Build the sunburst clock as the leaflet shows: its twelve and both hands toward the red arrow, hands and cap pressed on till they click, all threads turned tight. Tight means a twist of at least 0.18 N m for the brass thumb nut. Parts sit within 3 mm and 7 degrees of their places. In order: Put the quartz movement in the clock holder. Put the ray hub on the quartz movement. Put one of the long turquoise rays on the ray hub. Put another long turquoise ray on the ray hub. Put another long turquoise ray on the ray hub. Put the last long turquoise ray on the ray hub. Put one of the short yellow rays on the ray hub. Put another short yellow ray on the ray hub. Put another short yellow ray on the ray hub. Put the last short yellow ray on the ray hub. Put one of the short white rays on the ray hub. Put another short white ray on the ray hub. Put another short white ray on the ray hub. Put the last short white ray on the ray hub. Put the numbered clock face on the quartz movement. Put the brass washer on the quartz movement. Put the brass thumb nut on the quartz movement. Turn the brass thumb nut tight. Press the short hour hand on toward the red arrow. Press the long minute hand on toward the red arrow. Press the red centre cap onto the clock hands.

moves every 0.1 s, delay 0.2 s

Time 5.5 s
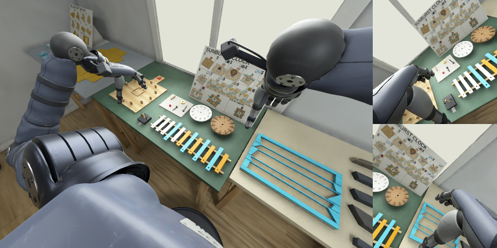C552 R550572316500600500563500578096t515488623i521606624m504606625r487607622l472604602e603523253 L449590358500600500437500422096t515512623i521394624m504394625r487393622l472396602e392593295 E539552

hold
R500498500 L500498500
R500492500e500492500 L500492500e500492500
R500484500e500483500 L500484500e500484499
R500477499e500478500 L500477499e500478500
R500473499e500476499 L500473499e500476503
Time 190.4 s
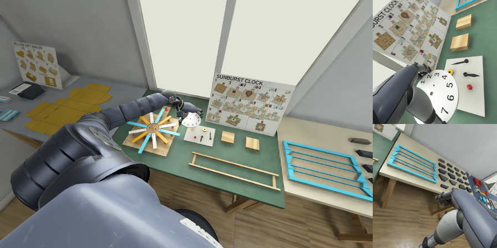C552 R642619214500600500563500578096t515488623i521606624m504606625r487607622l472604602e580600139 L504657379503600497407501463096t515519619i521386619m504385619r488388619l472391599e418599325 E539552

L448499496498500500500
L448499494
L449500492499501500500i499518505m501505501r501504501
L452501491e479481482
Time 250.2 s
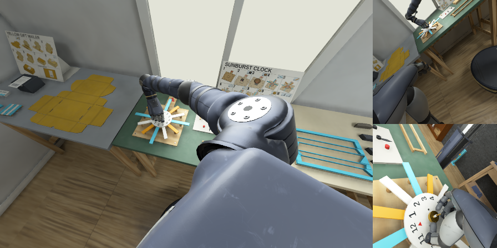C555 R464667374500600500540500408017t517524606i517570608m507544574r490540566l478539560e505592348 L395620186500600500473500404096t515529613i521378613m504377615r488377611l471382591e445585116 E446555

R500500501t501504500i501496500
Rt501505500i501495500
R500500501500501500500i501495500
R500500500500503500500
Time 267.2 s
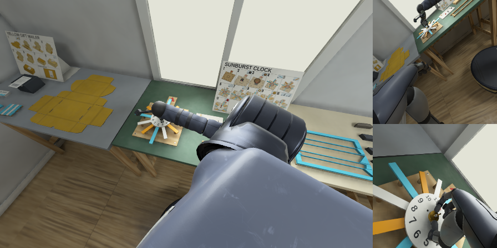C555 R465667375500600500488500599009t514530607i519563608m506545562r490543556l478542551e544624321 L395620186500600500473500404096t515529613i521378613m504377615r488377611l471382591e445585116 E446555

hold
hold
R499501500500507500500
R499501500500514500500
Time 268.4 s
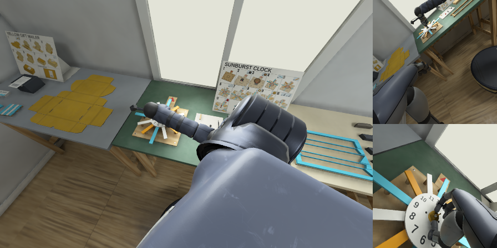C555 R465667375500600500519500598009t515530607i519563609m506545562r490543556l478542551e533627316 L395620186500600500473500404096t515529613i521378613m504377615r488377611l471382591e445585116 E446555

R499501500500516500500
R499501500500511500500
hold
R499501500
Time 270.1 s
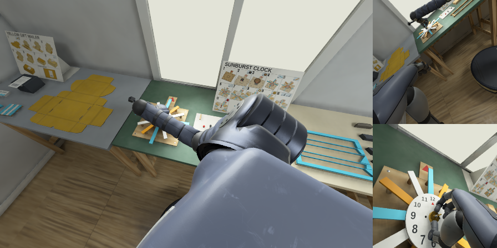C555 R464667375500600500562500578009t514530607i519563609m506545562r490543556l478542551e518628314 L395620186500600500473500404096t515529613i521378613m504377615r488377611l471382591e445585116 E446555

R499501499500518500500
R499501499500517499500
R500501499500511499500
R500501499
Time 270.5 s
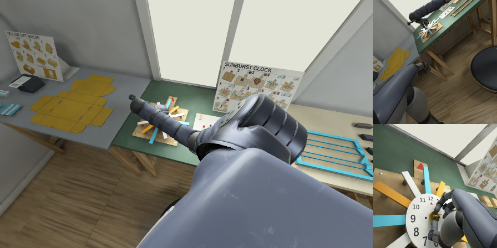C555 R464667375500600500574500568009t515530607i519564609m506545562r490543556l478542551e513627313 L395620186500600500473500404096t515529613i521378613m504377615r488377611l471382591e445585116 E446555

R500501499499503500500
hold
Rt509519488i503481489
R500501499500501500500t503507497i500493497
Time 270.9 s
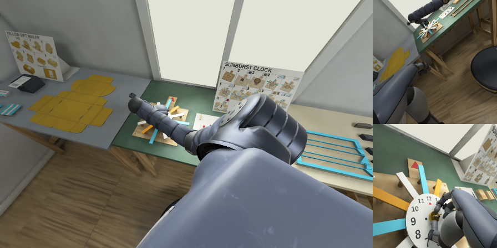C555 R464667375500600500579499561009t515530607i519564609m506545562r490543556l478542551e510626313 L395620186500600500473500404096t515529613i521378613m504377615r488377611l471382591e445585116 E446555

R500501499500499500500t500499500i500501500
R500501499500489500500t500498500i501502500
R501501500500477500500t500496500i501503500e527505503
R501501501500462500500t500495501i500504500
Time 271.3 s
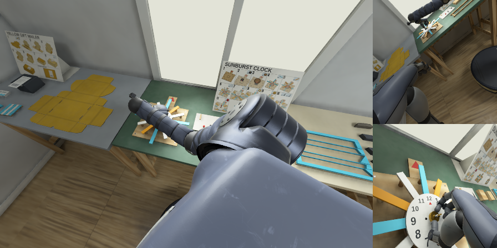C555 R464667375500600500577500563010t514530607i518565609m506545562r490543556l478542551e510626313 L395620186500600500473500404096t515529613i521378613m504377615r488377611l471382591e445585116 E446555

R501500502500451500500t501495500i499505499m500499505r500498504l501498502
R501500502500445500500i498503499m500498507r500499503l500499503e562494515
R500499502500443500500t502499499m500499508r500498507l501498506
R500499502499443501500m500499507r500499504
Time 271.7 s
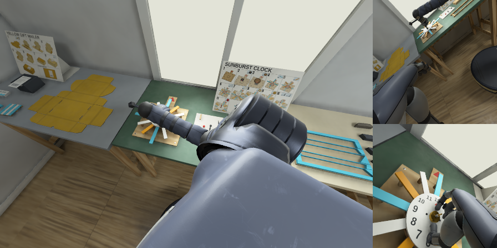C555 R464667375501600500529500596018t515524607i518570608m506545565r490542557l478541552e527628315 L395620186500600500473500404096t515529613i521378613m504377615r488377611l471382591e445585116 E446555

R500499501499443501500m500500505l500500502
R499499501500443501500r500500502l500500502e545460536
R498499501500444501500
R500499502499455501500r500500502
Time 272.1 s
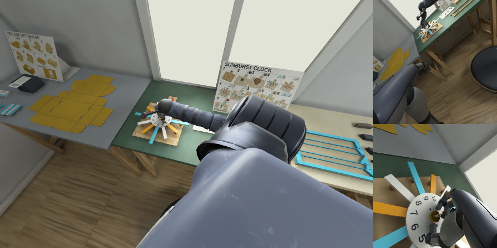C555 R464667375501600500448501586018t516524607i517570608m506543573r490540562l478540557e550620325 L395620186500600500473500404096t515529613i521378613m504377615r488377611l471382591e445585116 E446555

R500498503499468502500r500500502l500500501
R500498502500482501500l500500501
R500498502r500500502
hold
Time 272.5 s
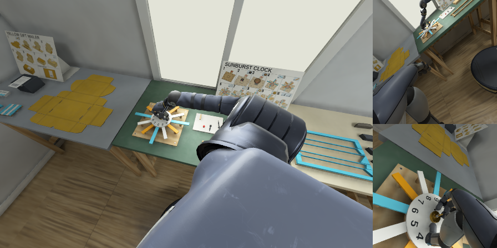C555 R464667375501600500409501542018t517524607i517570608m506544574r490540565l478539559e559604338 L395620186500600500473500404096t515529613i521378613m504377615r488377611l471382591e445585116 E446555

hold
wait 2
R500500501t501505500i501495500
R500500501500501501500
Ri501495500
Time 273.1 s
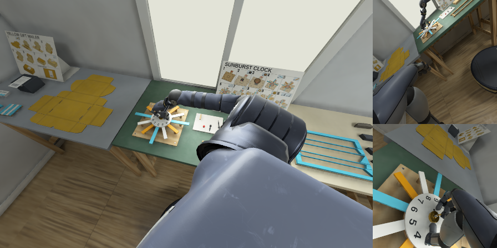C555 R464667376501600500408501540018t517524607i517570608m506544574r490540566l478539559e560602340 L395620186500600500473500404096t515529613i521378613m504377615r488377611l471382591e445585116 E446555

R499500500500501500500t500498500i501495500
R499500500i501495500
R499500500500501500500t500499499i500499499
R500500500500501500500t501509496i501492495m500500499r500500498l501500499
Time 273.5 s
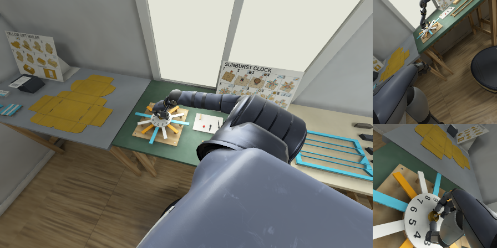C555 R464667376500600500409500541012t517527607i518565608m506544574r490540566l478539559e559603340 L395620186500600500473500404096t515529613i521378613m504377615r488377611l471382591e445585116 E446555

R501500499500503500500t501516494i502487492m500500497r500500497l501500497
R501500500500510500500t501511496i502490495
R500500500500517500500t501512496i502488495m500500497r500500497
R500500500500521500500t502513494i502486493m500500497r500500497l501500498
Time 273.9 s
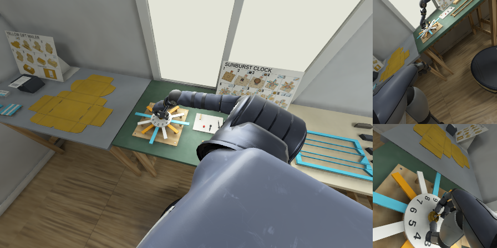C555 R464667376500600500410500543011t517527606i518563607m506544573r490540565l479539558e560603339 L395620186500600500473500404096t515529613i521378613m504377615r488377611l471382591e445585116 E446555

R500501500500520500500t504516493i503484491m500500497l501500498
R500501500500513500500t505518491i504483490m500500497r500500497l500500498
Rt505521489i502480488m500500497l500500498
Rt504523487i498478485m500500497r499500497l500500498
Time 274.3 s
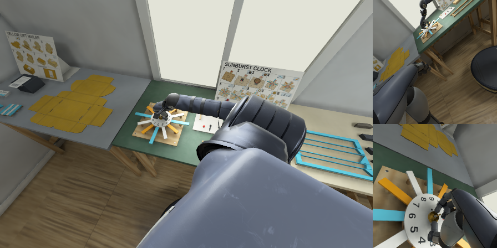C555 R464667376500600500425500566009t515528607i520562608m506544569r491540561l479539555e558609334 L395620186500600500473500404096t515529613i521378613m504377615r488377611l471382591e445585116 E446555

Rt507524486i504477484m500500497l500501498
R500502500500502500500m500500497r500501498
R500502500500507500500t507524485m500501498l500501499
R500502499500513500500
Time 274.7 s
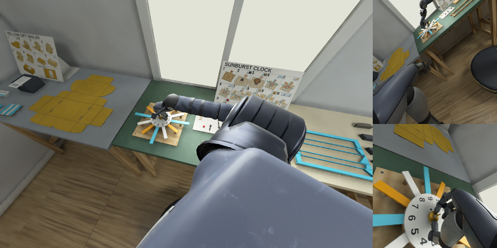C555 R464666376500600500427500569009t514529607i519563608m506544565r490540558l479540553e558610333 L395620186500600500473500404096t515529613i521378613m504377615r488377611l471382591e445585116 E446555

R500502499500517500500t508524485m500501499r499501499l500501499
R500502500500516500500
R500502500500511499500
Rt511523485r500501499
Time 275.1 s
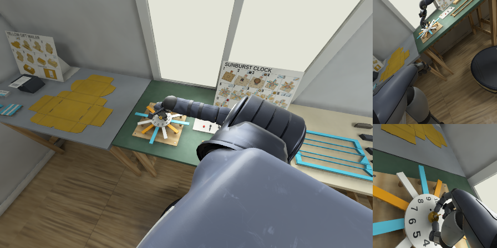C555 R464666376500600500439499579009t511530607i519563608m506545563r490541557l478541552e556614330 L395620186500600500473500404096t515529613i521378613m504377615r488377611l471382591e445585116 E446555

hold
hold
R501502500500508500500t513524484i504477484r500501499
R501502500500515500500
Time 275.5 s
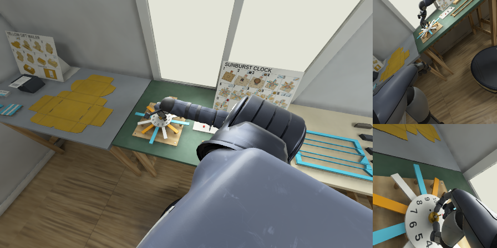C555 R464666376500600500446500584009t510530607i519563608m506545562r490542556l478541551e554616328 L395620186500600500473500404096t515529613i521378613m504377615r488377611l471382591e445585116 E446555

R501502500499518500500
R501502500500517500500
R501502500500512500500
hold
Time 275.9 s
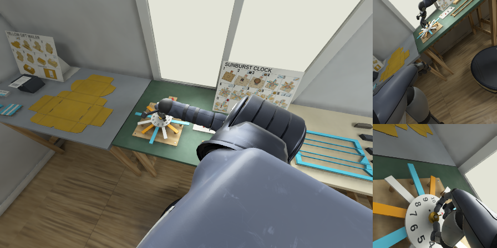C555 R464666376500600500459500591009t509530607i519563609m506545562r490543556l478541551e551619325 L395620186500600500473500404096t515529613i521378613m504377615r488377611l471382591e445585116 E446555

Rt515524483i504477484
hold
Rt512521489i502482489
Rt505507497i500493497
R501502500500499500500t499499500i499501500
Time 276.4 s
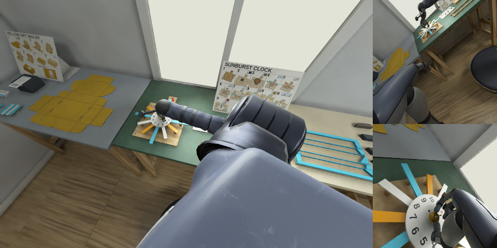C555 R464666375500600500467500594008t509530607i519563609m506545562r490543556l478541551e549621324 L395620186500600500473500404096t515529613i521378613m504377615r488377611l471382591e445585116 E446555

R500503500500491500500t498497500i498502500
R500502501500481499500t499496500i499504500
R500501501500468500500t499495500i500505500
R500500501500460500500t504494500i499506499m500499505r500498504l500500503
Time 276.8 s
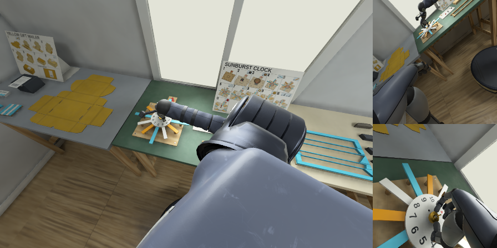C555 R464667375500600500462500593010t509530607i519564609m506545562r490543556l478541551e550620324 L395620186500600500473500404096t515529613i521378613m504377615r488377611l471382591e445585116 E446555

R500500501500464500500t506497499m500499506r500499504l500499503
R500499502500473501500t507499499i498502499m500500506r500498507l501498506
R499499501499485501500i499500500m500500506l500499503
Rt503501500m500500506r500500504l500500503
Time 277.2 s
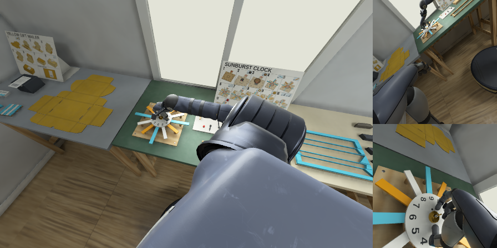C555 R464667376501600501423500564019t511523607i518570608m506544566r490541559l478541553e558610334 L395620186500600500473500404096t515529613i521378613m504377615r488377611l471382591e445585116 E446555

R500500499r500500502l500500502
Rr500500502
Rt501504500i500496500r500499502l501499502
Ri500495500
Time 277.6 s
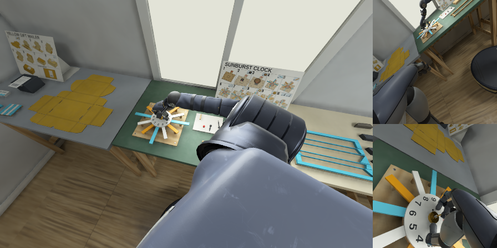C555 R464667376500600500415500553018t516524606i517570608m506544573r490541564l478540557e559606337 L395620186500600500473500404096t515529613i521378613m504377615r488377611l471382591e445585116 E446555

R500500499t501504500i500495500
Rt500498500i500495500
R500500500500501500500i501495500
Rt500498499i500499499
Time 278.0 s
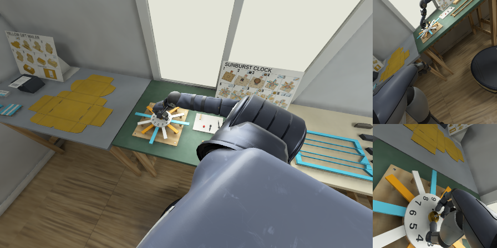C555 R464667376500600500415500553013t517527607i517566608m506544574r490540566l479539559e559606337 L395620186500600500473500404096t515529613i521378613m504377615r488377611l471382591e445585116 E446555

R500500500500501500500t501509497i502492496m500500499r500500499l500500499
R501500499500501500500t502518493i503484491m500500497r500500497l500500497
R501500499500503500500t503522491i504481488l501500497
R500500499500510500500m500500497r500500497
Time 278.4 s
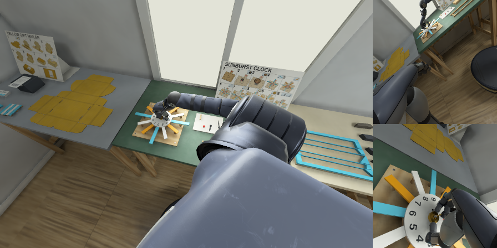C555 R464667376500600500416500554012t517526606i518563607m506544574r490540566l479539559e559606336 L395620186500600500473500404096t515529613i521378613m504377615r488377611l471382591e445585116 E446555

R500501500500517500500t504522489i505478486m500500497r500500497l501501498
R501501500500521500500t505525487i505476484m500500497l500500498
R501501500501521500500m500500497r500500497l500500498
R500501500501513500500t507525486m500500497r500500497l500500498
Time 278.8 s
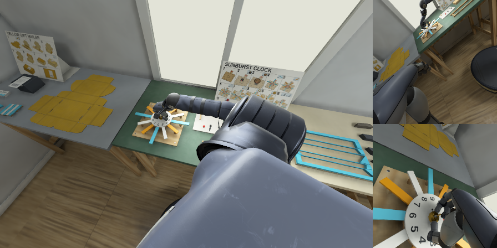C555 R464667376500600500424500565010t514528606i518563608m506544570r490540562l479539556e558610334 L395620186500600500473500404096t515529613i521378613m504377615r488377611l471382591e445585116 E446555

R500501500500505500500m500500497l500501498
hold
Rm500500497r500501498l500501498
R500501500500502500500
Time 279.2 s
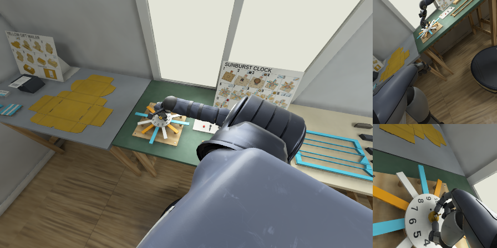C555 R464667376500600500438500578009t513529607i519563608m506544566r490540559l479540553e556614330 L395620186500600500473500404096t515529613i521378613m504377615r488377611l471382591e445585116 E446555

R500501500500507500500
R500502500500513500500t509524485i504476483m500501499r499502499l500501499
R500502500500517500500e489511491
R501502500500517500500
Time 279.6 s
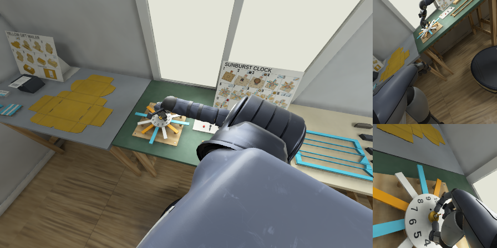C555 R464666376500600500441500581009t512530607i519563608m506544563r490541557l478541551e555615329 L395620186500600500473500404096t515529613i521378613m504377615r488377611l471382591e445585116 E446555

R501502500500511499500
hold
Rt514524485i504476484r500501500
hold
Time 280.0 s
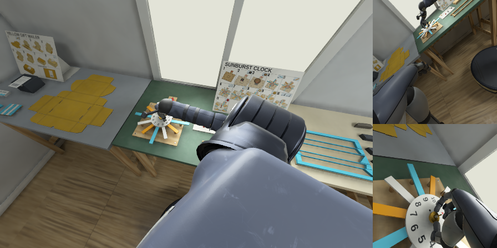C555 R464666375500600500458500591008t509530607i519563608m506545563r490542556l478542551e552619326 L395620186500600500473500404096t515529613i521378613m504377615r488377611l471382591e445585116 E446555

R501502501500502500500
R502502500500508500500
R502502500500515500500
R501502500500518500500t515524484
